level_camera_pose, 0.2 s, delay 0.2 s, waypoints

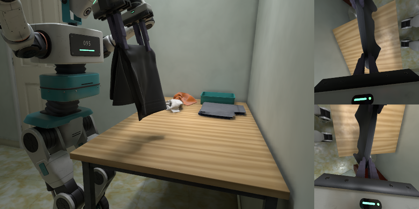R -120 -32 743, 28 95 -13, 86 -31 -40, 10. L -48 -31 895, 28 95 -13, -86 30 40, 13. Base. Camera 1120, 0 22 98, 100 -2 0
R470492436528595487586469460010 L488492474528595487414530540013 B500500500

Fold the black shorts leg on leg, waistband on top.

R470492436528595487586469460005 L488492474527595488413530540007 B388502479
